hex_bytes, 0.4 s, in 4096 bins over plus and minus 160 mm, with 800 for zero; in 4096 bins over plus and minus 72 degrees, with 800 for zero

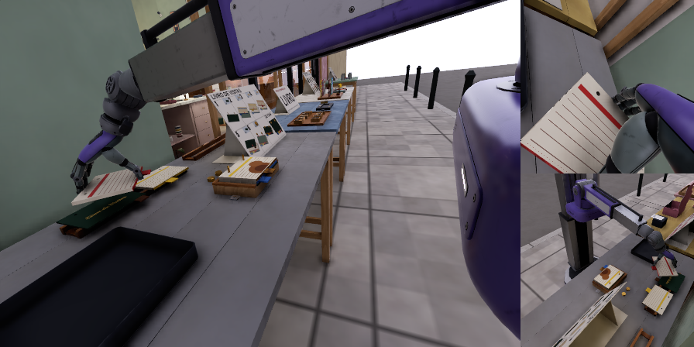R -395 203 519, -3 99 16, -94 3 -34, 93, tips 15 -18 118, 21 112 114, 4 111 120, -12 111 116, -28 102 98. Base. Camera 1107, -5 39 92, 99 12 0

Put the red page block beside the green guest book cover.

881B07A0B7E27FB72E000800800800800800800800800800800800800800800800800800800
